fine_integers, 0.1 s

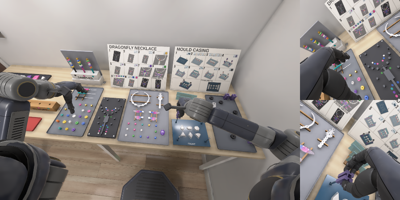R 443 -122 127, 0 1 -100, 100 -1 0, 17, tips 15 30 124, 24 62 126, 6 62 126, -10 42 56, -22 42 51. L 404 369 230, 0 0 -100, -100 0 0, 96, tips 15 12 123, 21 -106 124, 4 -106 125, -13 -107 122, -28 -104 102. Base. Camera 107 8 663, 60 5 -80, 9 -100 0
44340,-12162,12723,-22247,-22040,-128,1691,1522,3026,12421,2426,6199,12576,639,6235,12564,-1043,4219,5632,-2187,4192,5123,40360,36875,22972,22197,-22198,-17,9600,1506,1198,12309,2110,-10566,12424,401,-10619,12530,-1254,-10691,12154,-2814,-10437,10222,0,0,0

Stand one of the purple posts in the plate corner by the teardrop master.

44239,-12099,11105,-22164,-22181,-409,202,1641,4420,12002,2298,5499,12352,589,5538,12227,-1018,4208,5641,-2133,4146,5152,40364,36885,22966,22193,-22195,-25,9600,1505,1198,12309,2110,-10566,12424,401,-10619,12530,-1254,-10691,12154,-2814,-10436,10222,4,3,4
